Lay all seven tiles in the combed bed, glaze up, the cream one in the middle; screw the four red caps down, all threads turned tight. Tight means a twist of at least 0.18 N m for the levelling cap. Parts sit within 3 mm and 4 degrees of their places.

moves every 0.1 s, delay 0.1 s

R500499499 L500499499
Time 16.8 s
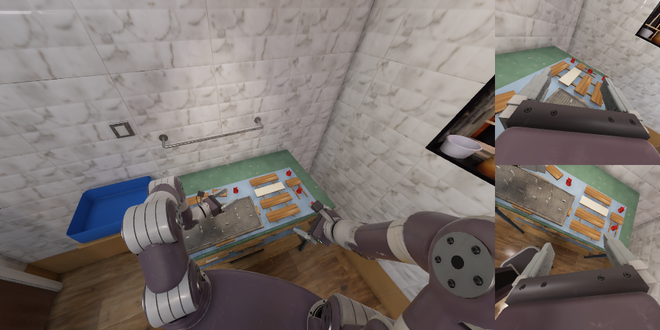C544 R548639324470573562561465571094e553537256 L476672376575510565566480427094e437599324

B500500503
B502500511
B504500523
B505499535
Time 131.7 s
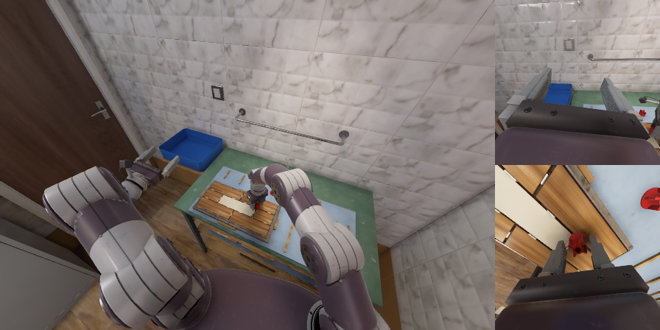C544 R509689366500600499585501553045e527585318 L416604376533493594593521469094e432557290

hold
R501499499500477500500
R501499499500455500500
R501499499500447500500
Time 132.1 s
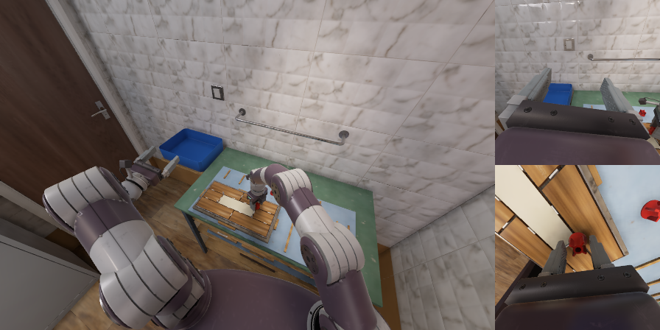C544 R509689366500600499563501578045e527585318 L416604376533493594593521469094e432557290

R500499499500447500500
R500499499500446500500
R501499499500446500500
R501499499500446500500
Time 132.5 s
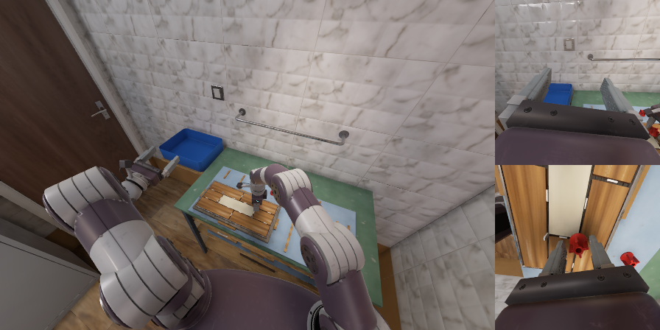C544 R509689366500600499497501600045e527585318 L416604376533493594593521469094e432557290

R501499499500446500500
R501499499500446500500
R501499499500446500500
R501499499500446500500
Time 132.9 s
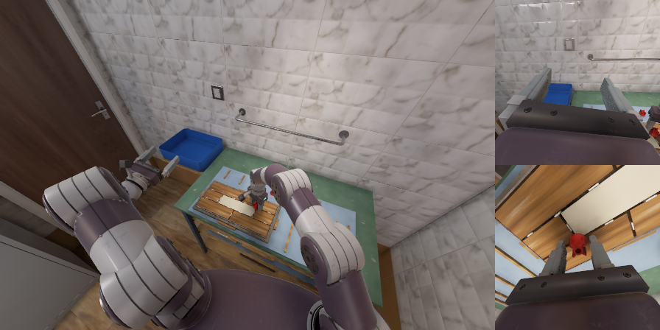C544 R509689366500600499419500558045e527585318 L416604376533493594593521469094e432557290

R500499499500446500500
R500499499500447499500
R501499499500447499500
R501499499500446500500
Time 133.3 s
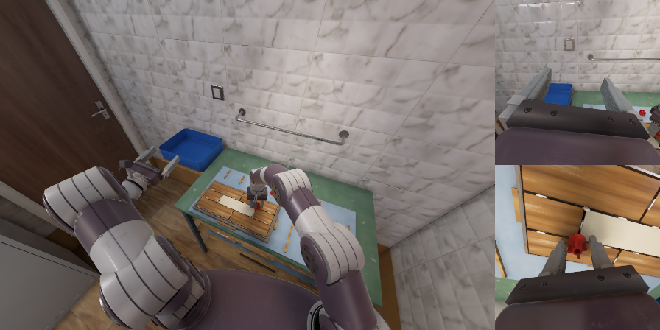C544 R509689366500600499400500491045e527585318 L416604376533493594593521469094e432557290

R501499499500446500500
R501499499500446500500
R501499498500446500500
R501499499500446500500
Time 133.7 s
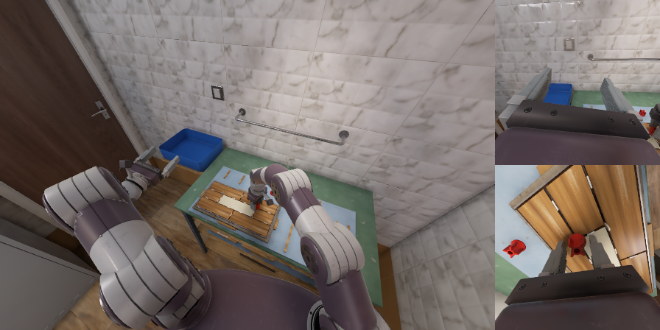C544 R509688366500600499439499421045e527585318 L416604376533493594593521469094e432557290

R500499499500446500500
R500499499500446500500
R501499499500447500500
R501499499500446500500
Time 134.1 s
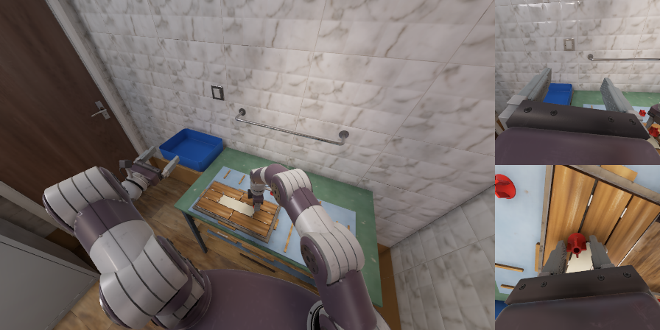C544 R509688366500600498515498401045e527586318 L416604376533493594593521469094e432557290

R501499499501450500500
R501499499501469500500
R501499499500489500500
hold
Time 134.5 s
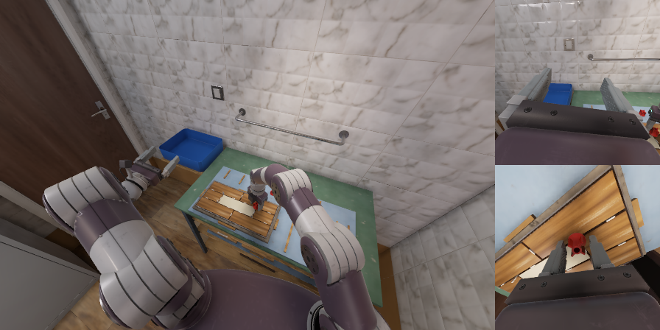C544 R509688366500600499567499426045e527585318 L416604376533493594593521469094e432557290

R500499499500500500460
R500499499500500500460
R501499499500500500460
hold
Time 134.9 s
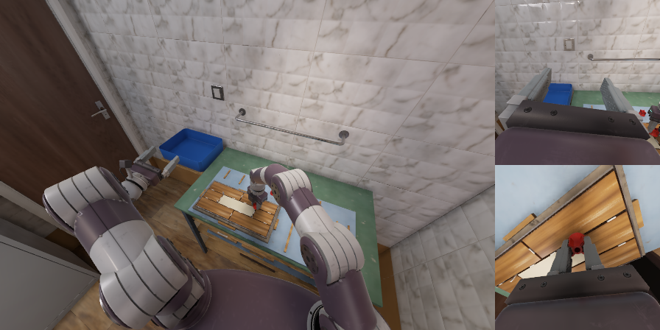C544 R509688367500600498568499426026e527586318 L416604376533493594593521469094e432557290

hold
R501499498
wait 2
R501499498500523500500
R501499498500546500500
R501499498500554500500
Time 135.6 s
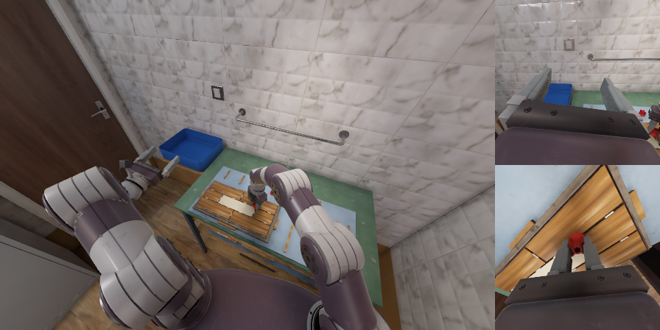C544 R509689366500600498549499413026e527586318 L416604376533494594593521469094e432557290

R501499498500555500500
R502499498500555500500
R502499497500554500500
R502499497500555500500
